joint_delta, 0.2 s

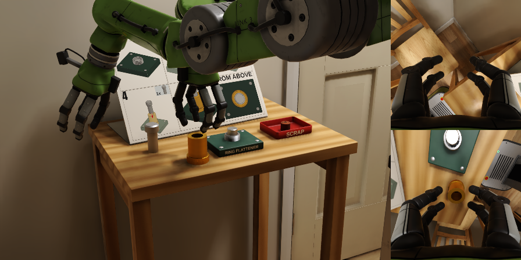R joints -36 16 41 46 46 -129 -113, 499 102 93, 0 -1 -100, -97 -25 0, 49, tips 18 -32 146, 18 32 147, -18 32 146, -18 -32 147. L joints 11 -22 85 36 136 94 -81, 553 359 117, 28 32 -91, 75 -66 0, 50, tips 18 33 147, 18 -33 147, -18 -33 147, -18 33 147. Torso joints 731. Base. Camera -423 559 448, 85 -41 -34, -44 -90 -3

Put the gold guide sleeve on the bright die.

R493512477516508492329499t500500500i500500500m500500500r500499500 L500500500500500500500499t500500500i500500500m500500500r500500500 B500500500
